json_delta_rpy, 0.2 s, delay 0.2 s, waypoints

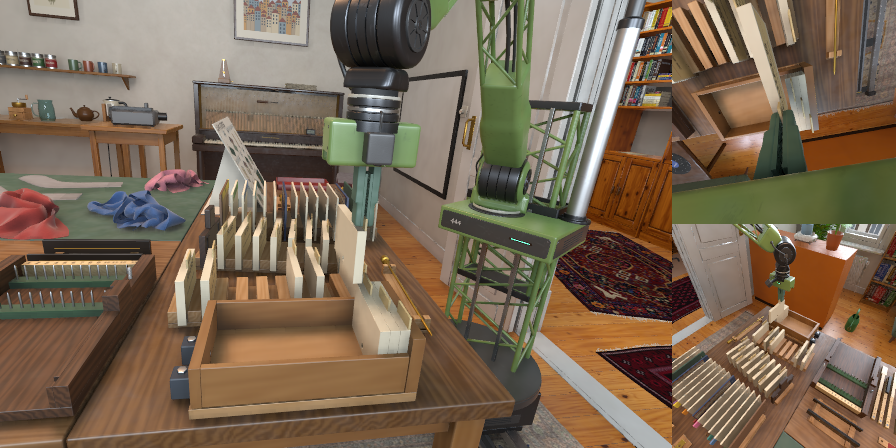R 895 178 189, 0 0 -100, -86 51 0, 2. Base. Camera 1241 492 346, -65 -69 -31, -74 67 7

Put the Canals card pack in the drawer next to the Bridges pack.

{"arm": {"position": {"x": 40.2, "y": 62.4, "z": 4.7}, "rotation": {"roll": 0.0, "pitch": -0.1, "yaw": -1.6}, "grip": 0.00}, "base": {"forward": 0.1, "left": 0.2, "turn_left": 0.0}}
